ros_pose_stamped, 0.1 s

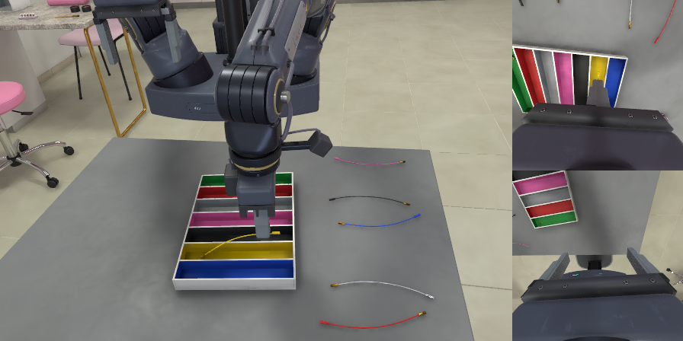R 409 -83 263, 0 0 -100, 0 -100 0, 110. L 649 148 72, -1 0 -100, 100 8 -1, 0. Camera 1102 231 508, -80 -15 -58, -13 99 -8
right_pose: {position: {x: 0.4089, y: -0.0826, z: 0.2627}, orientation: {x: 1.000, y: 0.000, z: -0.001, w: 0.000}}
right_gripper: {position: 0.1100}
left_pose: {position: {x: 0.6492, y: 0.1478, z: 0.0721}, orientation: {x: -0.679, y: -0.734, z: 0.003, w: 0.001}}
left_gripper: {position: 0.0000}

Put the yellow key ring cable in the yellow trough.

right_pose: {position: {x: 0.4088, y: -0.0826, z: 0.2626}, orientation: {x: 1.000, y: 0.000, z: -0.001, w: 0.000}}
left_pose: {position: {x: 0.6492, y: 0.1504, z: 0.0435}, orientation: {x: -0.680, y: -0.733, z: 0.002, w: 0.000}}
